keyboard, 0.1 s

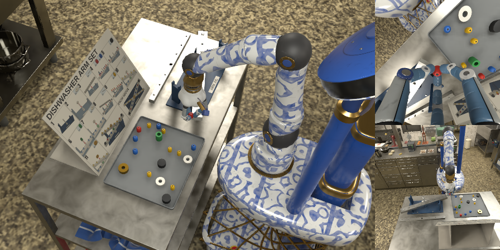R 48 1256 901, 0 100 -1, -100 0 3, 12, tips 0 -14 146, 12 7 146, -12 7 146. Base. Camera 1360, 2 83 56, 100 -3 0

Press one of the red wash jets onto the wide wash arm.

> d6 r5 w21 x11
